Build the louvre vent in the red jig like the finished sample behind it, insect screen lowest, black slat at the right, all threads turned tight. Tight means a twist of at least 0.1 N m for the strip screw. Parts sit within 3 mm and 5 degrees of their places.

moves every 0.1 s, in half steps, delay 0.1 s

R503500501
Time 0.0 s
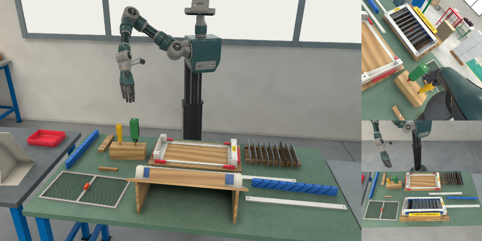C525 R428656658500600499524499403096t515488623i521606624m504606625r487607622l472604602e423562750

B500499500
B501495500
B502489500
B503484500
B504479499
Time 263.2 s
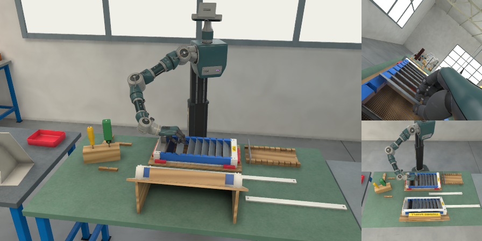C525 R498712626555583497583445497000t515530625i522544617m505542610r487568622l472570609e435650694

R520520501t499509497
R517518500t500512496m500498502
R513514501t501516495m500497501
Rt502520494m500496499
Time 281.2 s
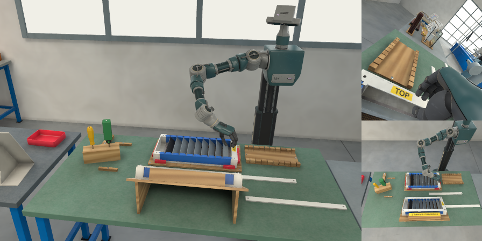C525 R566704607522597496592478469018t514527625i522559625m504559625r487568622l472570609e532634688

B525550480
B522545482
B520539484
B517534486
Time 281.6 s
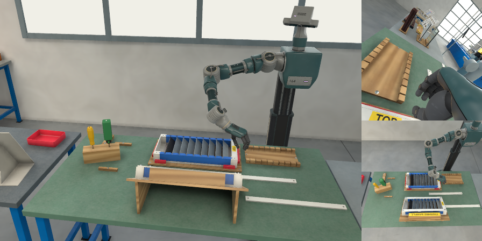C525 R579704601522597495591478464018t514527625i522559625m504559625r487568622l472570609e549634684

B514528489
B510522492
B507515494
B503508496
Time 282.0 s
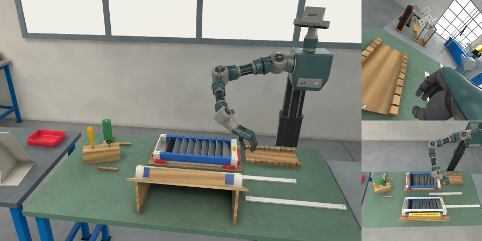C525 R586704597522597494589478461018t514527625i522559625m504559625r487568622l472570609e558634682

hold
hold
hold
hold
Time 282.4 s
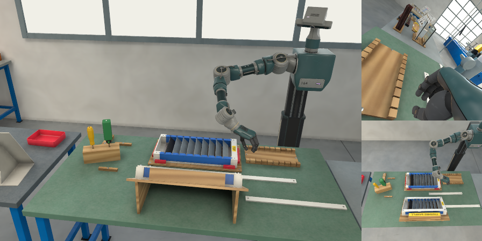C525 R586704597522597494589478461018t514527625i522559625m504559625r487568622l472570609e558634682

hold
R503498501t499499500i499503501
Rt500491501i499514503m501493494r500495498l501499500
Rt500477502i497530503m502483476r501479485l503487495
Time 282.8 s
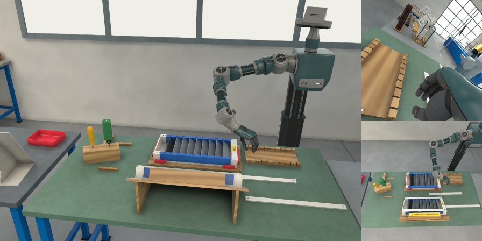C525 R587704597522597494589478461019t514526625i521561626m504559625r487568621l472570609e558634682

Rt501468499i496538498m502484459r502474467l507471479
Rt501471497i495531495m502494461r503480452l506471461
Rm501500477r502492465l503485460
Rr500500481l501497476
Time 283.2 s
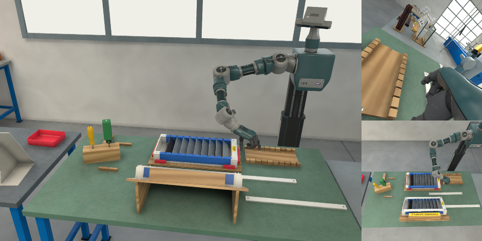C525 R587704597522597494589478461065t515492624i516602625m506543581r490539578l479538578e558634682

Rm500501496l500501492
Rr500501496l500500498
Rr500500498l500500498
hold
R507498495497502499500l500500498
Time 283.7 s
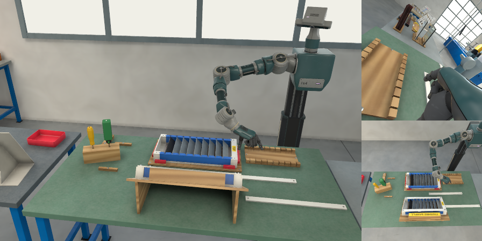C525 R587704597522597494589478461072t515488623i515606624m506544574r490540566l479538562e558634682

R513498482494504496500
R523496459489508493500
R532492437483514489500l500501499e507516472
R543488416479520484500e510520464
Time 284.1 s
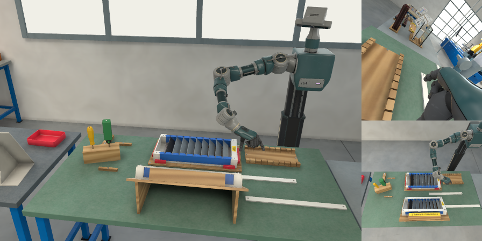C525 R590703591525596488587473458072t515488623i515606624m506544574r490540566l479538560e559636679

R547484397477526483500e514526452
R551480380474532482500e518530446
R551476368473538480500e524530438
R549476362475544479500e529530434
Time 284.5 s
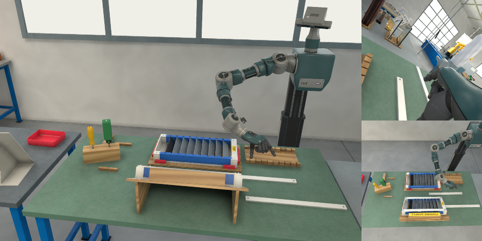C525 R599700568532589467573455449072t515488623i515606624m506544574r490540566l478539560e563641668

R545478359480548480500e537532427
R544484362487552482500e541530423
R542490367494554483500e549528420
R541500380501556487500e555526418
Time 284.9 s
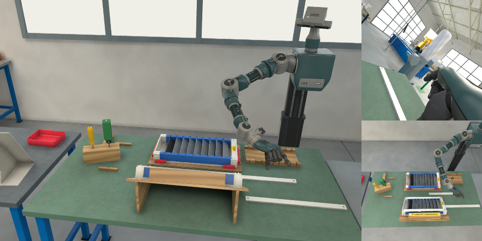C525 R608696538530580447546440434072t515488623i515606624m506544574r490540566l478539560e571646652

R542512395511554489500
R547524414521552492500
R554532433526546496500e567508423
R560536454532542501500e570506431
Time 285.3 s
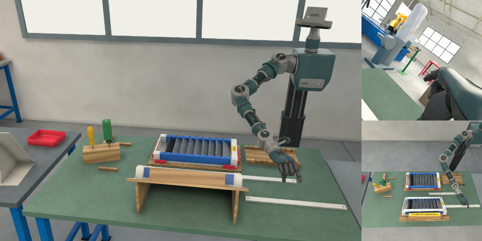C525 R616700517516583447514445418072t515488623i515606624m506544574r490540566l478539560e583648636

R567542475539534500500e572502435
R570538493539528502500e567492441
R571536508540522504500e566492448
R568528517539518507500
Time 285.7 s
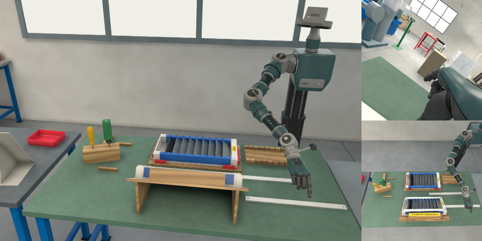C525 R629709513506595469494469405072t515488623i515606624m506544574r490540566l478539560e597648624

R564524523536512506500
R556516524532508505500
R546510526527506505500
R534506522520504503500
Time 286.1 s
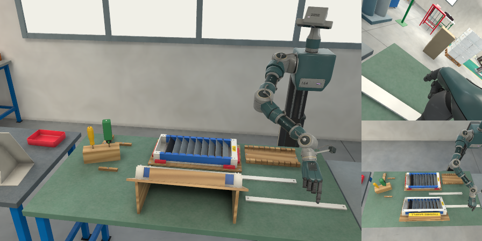C525 R641714518501600492487493401072t515488623i515606624m506544574r490540566l478539560e607646618

R523502515511502502500
R511500507
hold
hold
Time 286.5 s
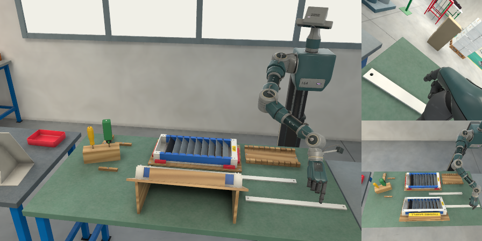C525 R644715521500600500485500401072t515488623i515606624m506544574r490540566l478539560e609646617

hold
hold
R501498504
hold
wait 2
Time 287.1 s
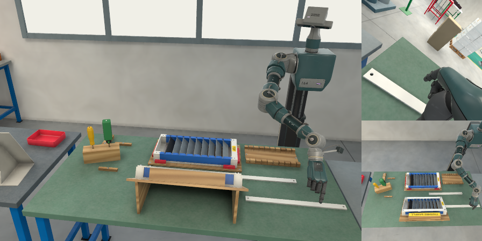C525 R644715521500600500485500401072t515488623i515606624m506544574r490540566l478539560e608646617

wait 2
R501498504t500504501i500489502
R501498504503498501500t500510501i500483500
Rt500511501i500484496
Rt500511500i500488489
Rt500510495i501488484
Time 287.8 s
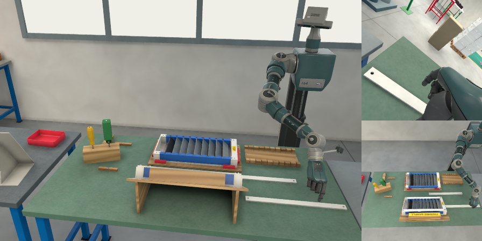C525 R644714521500600501486501401052t515499624i515587622m506544574r490540566l478539560e609646617

Rt500512488i501490488
Rt501512484i501492494
Rt501510487i500498499
Rt500504497i500498500
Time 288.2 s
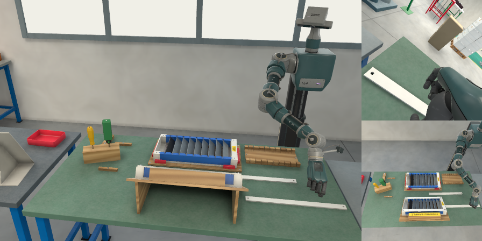C525 R644714521500600501486501401030t516514611i517574608m506544574r490540566l478539560e609645617

R493504503t499504501i501493498m500500498r500501499l501500499
R471512502t500501498i500498499m500499500r500501500l501500500
R445522501500502500500e486504507
R422530502m500500501e479506512
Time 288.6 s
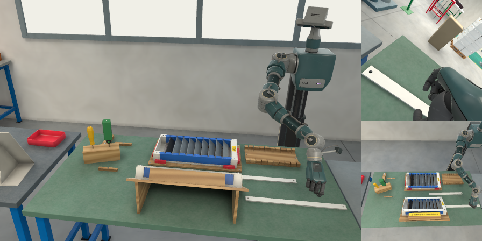C525 R640716521500600501486501401023t516519608i517570607m506543574r490541566l479539559e607646618

R417536501t501503499i500501501e483512513
R428546501t500506499i501494499m500500499r500500499l500500499e497520510
R451550501498502501500t499500500i500500501m499500500r500499500l499500500
R480548503t500501500i500499500l500499500
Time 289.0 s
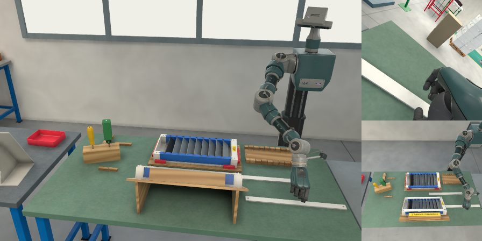C525 R624725521500600501485501401019t517522606i517569607m506543574r490541566l479539559e605649620

R499540503i499504501l500500501
R503528503
R503516503500500500500m501500500
hold
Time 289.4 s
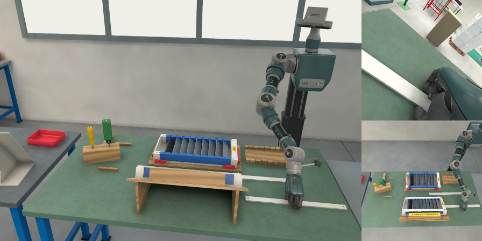C525 R623731521500600500485500401020t517522606i517571607m506543574r490540566l478539560e608652620

hold
R504486505t500499501
R510464505
R537444501
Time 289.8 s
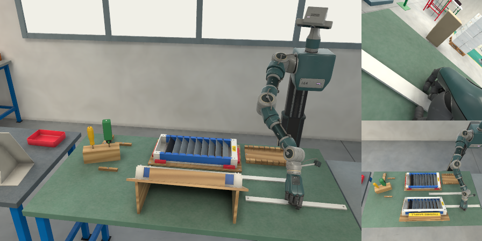C525 R623730521500600501485500401021t517522606i517572608m506544574r490540566l478539560e606651621

R566440501
R585442500e516474481
R585452500e525476480
R568462500500502500500
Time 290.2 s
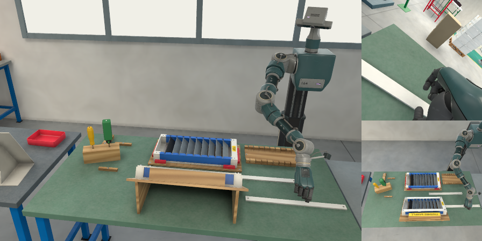C525 R636719520500600500485500401022t517521607i516573608m507544574r490540566l478539560e608646618

R545474500
R522486502
R510494503
hold
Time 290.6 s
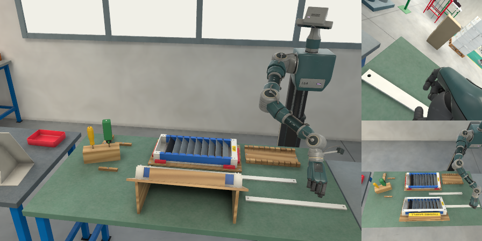C525 R644715520500600500484500401022t517521607i516573608m507544574r490540566l478539560e610645616

hold
R480508503
R455518504
R427530506
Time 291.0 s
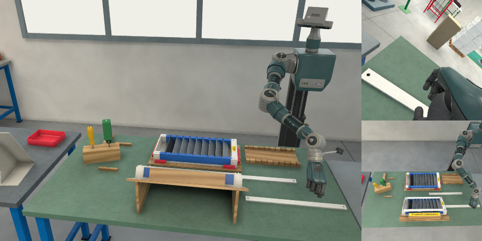C525 R639716520500600501484501401022t517521607i516573608m507544574r490540566l478539560e608646617

R419536505
R423544505501500502500
R442548505
R471548502
